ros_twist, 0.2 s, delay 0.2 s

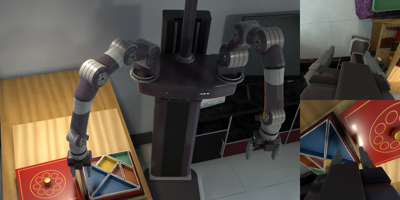R 376 -456 95, 0 1 -100, -2 -100 -1, 55. L 418 276 261, 0 0 -100, 0 -100 0, 94. Base. Camera 1481 -241 1485, -75 4 -66, 2 100 4

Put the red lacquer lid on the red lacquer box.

right_twist: {linear: {x: 0.035, y: -0.228, z: 0.019}, angular: {x: 0.00, y: 0.01, z: -0.28}}
right_gripper: {position: 0.055}
left_twist: {linear: {x: 0.000, y: 0.000, z: 0.000}, angular: {x: 0.00, y: 0.00, z: 0.00}}
left_gripper: {position: 0.094}
cmd_vel: {linear: {x: 0.000, y: 0.000}, angular: {z: 0.00}}
